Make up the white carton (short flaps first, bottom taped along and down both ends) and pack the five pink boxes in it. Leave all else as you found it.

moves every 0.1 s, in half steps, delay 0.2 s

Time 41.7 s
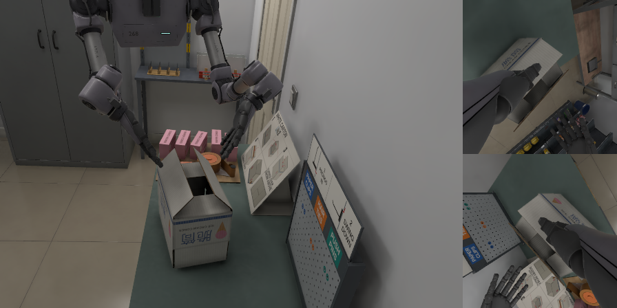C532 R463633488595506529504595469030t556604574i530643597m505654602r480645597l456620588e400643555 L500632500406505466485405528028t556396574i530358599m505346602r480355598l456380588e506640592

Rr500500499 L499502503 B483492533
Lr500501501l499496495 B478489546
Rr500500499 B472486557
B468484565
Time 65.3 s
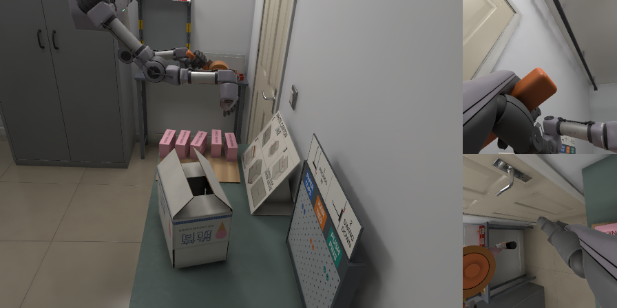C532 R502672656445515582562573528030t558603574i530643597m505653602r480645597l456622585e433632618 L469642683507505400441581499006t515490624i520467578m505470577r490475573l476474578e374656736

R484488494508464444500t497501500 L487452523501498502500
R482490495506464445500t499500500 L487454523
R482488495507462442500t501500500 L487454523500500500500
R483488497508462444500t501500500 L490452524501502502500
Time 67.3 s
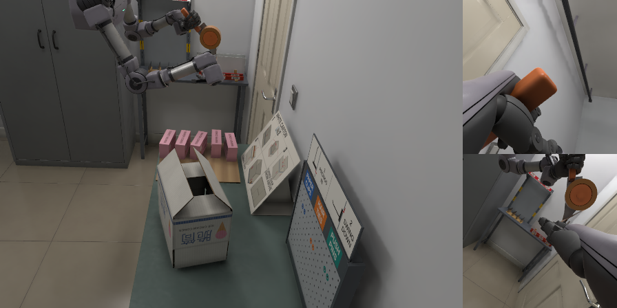C532 R486665649496593537489463592029t556604574i530643597m505653602r480645597l456622585e415645613 L457599705495499400429571503006t515490624i520467578m505470577r490475573l476474578e372639786

B502497491
B504495482
L499500498502500496500 B506492472
B508490462
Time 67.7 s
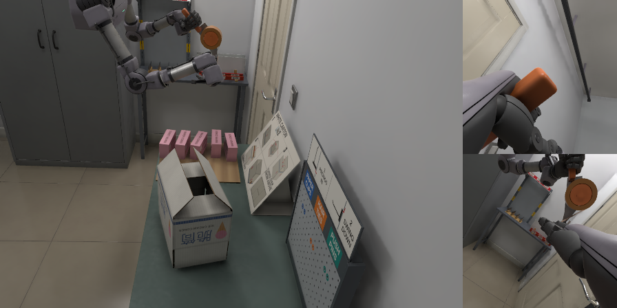C532 R486665646497593537491463592029t556604574i530643597m505653602r480645597l456622585e415645612 L458599703493499400430571504006t515490624i520467578m505470577r490475573l476474578e374640785

B509487453
L502498499 B511485445
B512483440
B513481432
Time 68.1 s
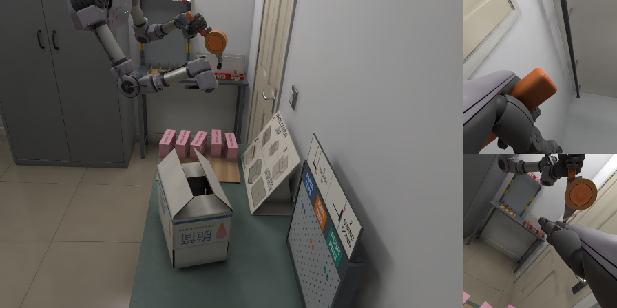C532 R484665626501593537502463593029t556604574i530643597m505653602r480645597l456622585e410645603 L464599686481499402431571512006t515490624i520467578m505470577r490475573l476474578e389640779

B514479427
B515478424
B516477420
L500498500502500496500 B516477418
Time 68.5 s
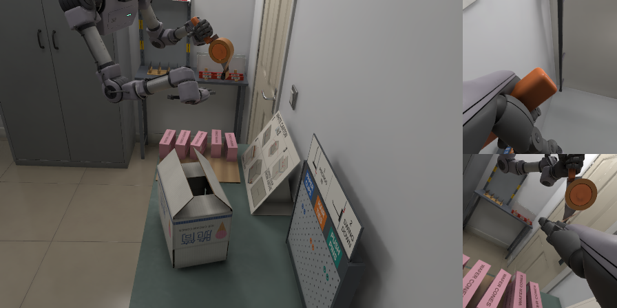C532 R478665599508593536519463591029t556604574i530643597m505653602r480645597l456622585e400645587 L469599661464499407434571524006t515490624i520467578m505470577r490475573l476474578e413640763

B515477419
B515477420
B515477422
B515478422
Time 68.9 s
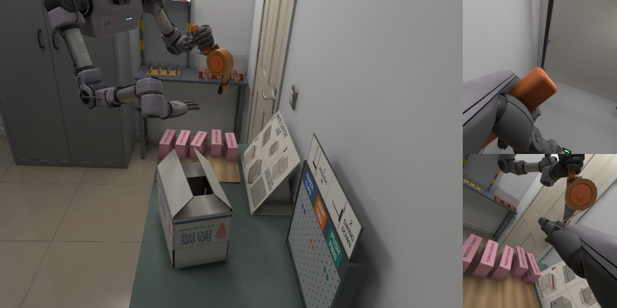C532 R462665563517593534540463584029t556604574i530643597m505653602r480645597l456622585e383645570 L468599626442499418443571540006t515490624i520467578m505470577r490475573l476474578e439640738

L500498500502498496500 B514480428
B513482434
L500500500501500497500 B512483441
L500500500501500497500 B510485447
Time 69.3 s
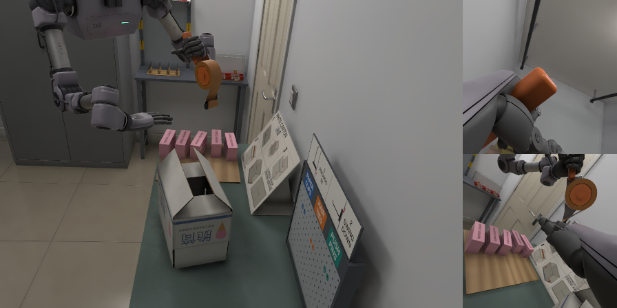C532 R436665531524593528560463571029t556604574i530643597m505653602r480645597l456622585e364645559 L458599590424500435454571553006t515490624i520467578m505470577r490475573l476474578e457639710

B509487454
L501498502 B508490463
B506493473
B504495482
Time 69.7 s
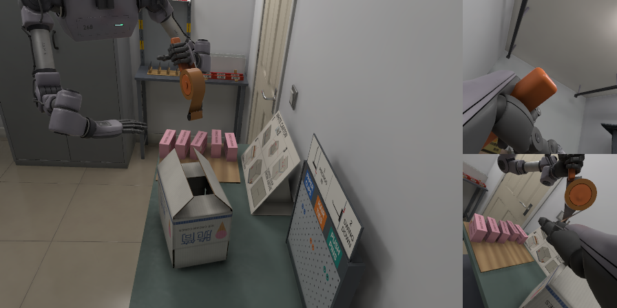C532 R418665516528593525569463562029t556604574i530643597m505653602r480645597l456622585e349645554 L448600572415500447462571560006t515490624i520467578m505470577r490475573l476474578e465639688

B502498491
B505502496
L503498501498500497500 B513508494
B525515489
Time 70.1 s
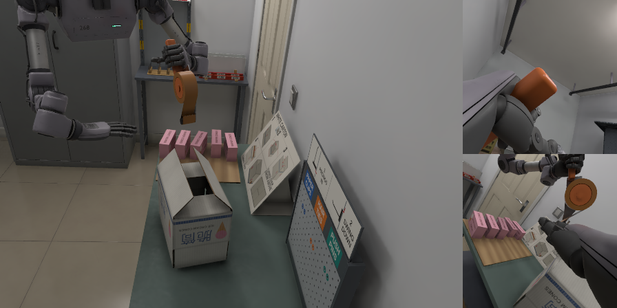C532 R411665511529593523573463557029t556604574i530643597m505653602r480645597l456622585e343645552 L444599565413500452466571562006t515490624i520467578m505470577r490475573l476474578e467639679

B536521483
R503498498 B545526479
L502498499498500497500 B551530475
B554531474
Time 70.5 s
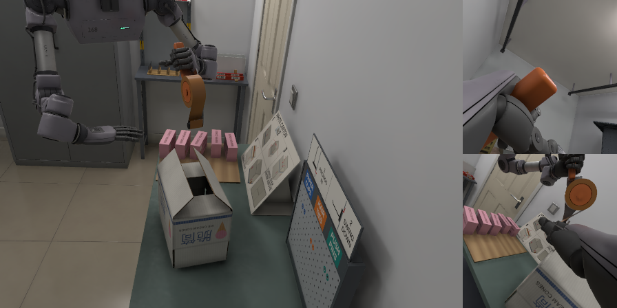C532 R418665504530593522575463555029t556604574i530643597m505653602r480645597l456622585e351645548 L453600556411500455468571563006t515490624i520467578m505470577r490475573l476474578e479639672

B554531475
B552530476
B548528477
B540523481
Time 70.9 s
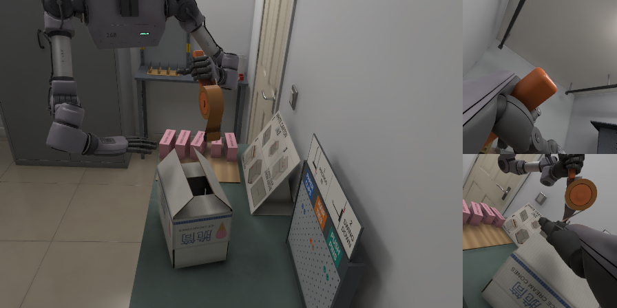C532 R432665488532593519579463549029t556604574i530643597m505653602r480645597l456622585e368645538 L471600538408500462473571565006t515490624i520467578m505470577r490475573l476474578e504639651

B532518485
B520512490
B509505495
L497500502
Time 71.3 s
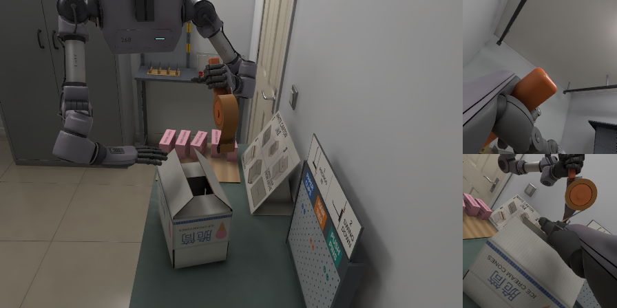C532 R441665476533593518581463545029t556604574i530643597m505653602r480645597l456622585e381645528 L483599523406500467477571566006t515490624i520467578m505470577r490475573l476474578e524639634

hold
hold
hold
hold
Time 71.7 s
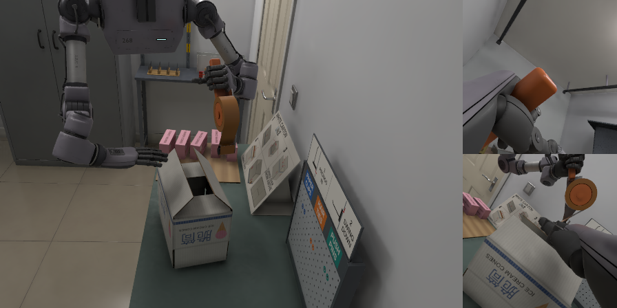C532 R441665475533593518582463544029t556604574i530643597m505653602r480645597l456622585e382645527 L483599523405500467477571566006t515490624i520467578m505470577r490475573l476474578e526639631

R532514498502496499500 L502494460504500499500
R564526498502492496500 L502488421511500502500
R579530495501488494500 L503482401515500504500l500500499
R578530498502490496500 L503482404517500503500l500500498
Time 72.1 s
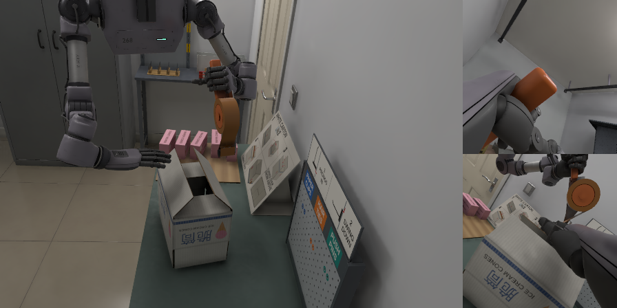C532 R446668476533592519580462545029t556604574i530643597m505653602r480645597l456622585e384644527 L483599517405500467476569569006t515490624i520467578m505470577r490475573l476474578e523642628

R578530505502492496500 L505484407516500502500
R578530508501494497500 L504484406516498502500l500500498
R575528515 L503484404516498502500l500500497
R570528518 L503486404517498503500
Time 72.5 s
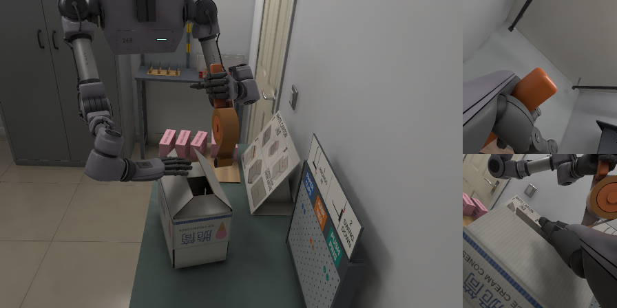C532 R462674476535591523576458550029t556604574i530643597m505653602r480645597l456622585e399639524 L484596497405499468474559577006t515490624i520467578m505470577r490475573l476474577e504652602

R542536512497500502500 L502494407517500503500
R515548504494500506500 L501502405518500502500
R493550497494500509500 L498512407518498502500
R482558495493502512500 L497522410519498504500
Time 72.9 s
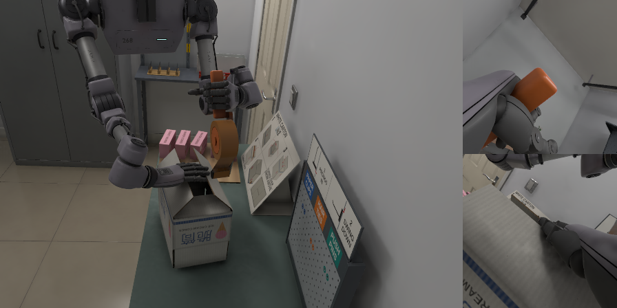C532 R474681479534591523575459552030t555604574i530643596m505654601r480646596l456622585e409635524 L484595477405499469472547584006t515490624i520467578m505470577r490475573l476474576e495648580

R486554497494502509500m500498503r500498503 L494528410519498504500
R484562498495502511500t501499501i500498503m500496505r500496504 L494528410519498504500
R484568501496504512500m500495506r501496505 L496530411519498504500
R485568503496504515500i499494508 L497526420517498503500
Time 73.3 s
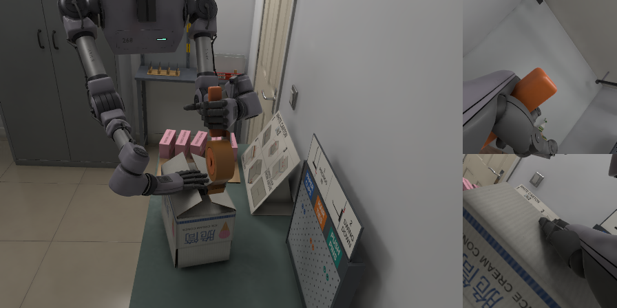C532 R473687477532593520576462553034t555604574i531648591m505658597r479649593l455624583e410634523 L484599459405499468470535589006t515490624i520467578m505470577r490475573l476474576e490641565

R491540501i499495507m500495506r501496505l501497503 L497516449510498500500
Rt502499500i499494507m500494507l500499501
Rr501494507 L502502499502498496500
Rm500492509l500499501
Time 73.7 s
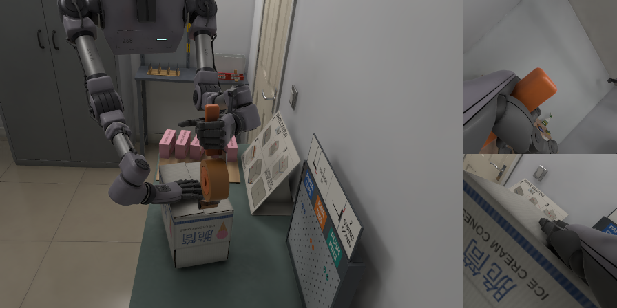C532 R472696477530593520577464553032t554604575i531646593m505657598r480647595l456622585e410631520 L482604443405499468469523592006t515490624i520467578m505470577r490475573l476474576e490632555

Ri499493508m500492509r501494507
Rt502500500i499492509m500491510r501493507l500500501 L502504499502500499500
Rr501493507 L507534493506500501500
Rt503499500i499492509m500491510r501493507 L513566484510502500500
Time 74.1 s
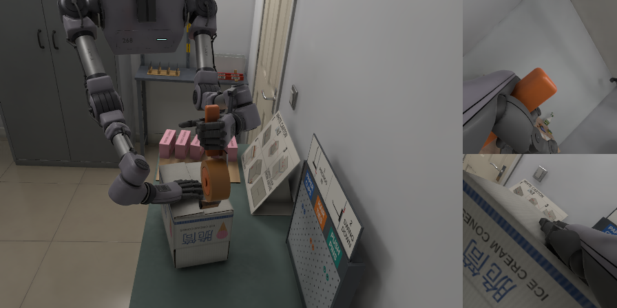C532 R472696477531593520577463553032t554604574i531645595m505656599r480646596l456621586e410631519 L483604443405500468468522592006t515490624i520467578m505470577r490475573l476474576e490632554

Ri499492509m500490510r501493507l500501499 L512578478514502503500
Rr501493508 L509574474514502503500
Rm500490510r501493508l500501498 L508576473514500503500
Rm500490511l500501498 L511576473517498503500
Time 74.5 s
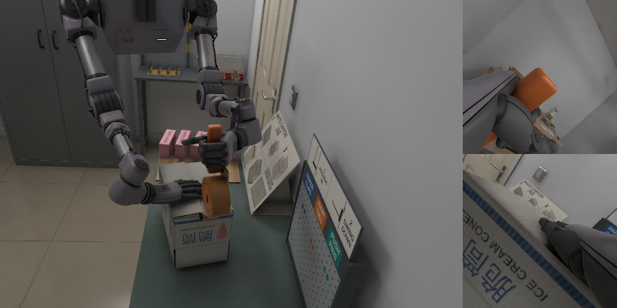C532 R472696477531593520576463553031t555604574i530645595m505655600r480645597l456622586e410631519 L485616440405500469469515594006t515490624i520467578m505470577r490475573l476474576e493631554

Rt503499499 L508574473517500503500
Rm500490511l500500499 L506570477517500503500
Rm500489511 L501542494518500502500
Ri499492508 L495518513518500502500
